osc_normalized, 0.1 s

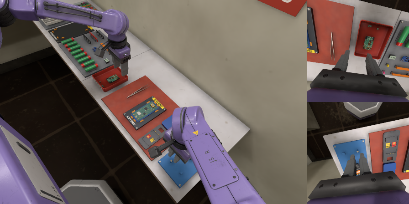R 439 -189 837, 0 0 -100, 9 100 0, 15. L 548 224 864, 0 0 -100, 9 100 0, 50. Base. Camera 215 -264 1406, 46 39 -80, 71 -70 6

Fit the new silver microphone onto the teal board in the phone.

[0.000, 0.000, -0.021, 0.000, 0.000, 0.000, 0.68, 0.000, 0.000, 0.000, 0.000, 0.000, 0.000, -0.07, 0.000, 0.000, 0.000]
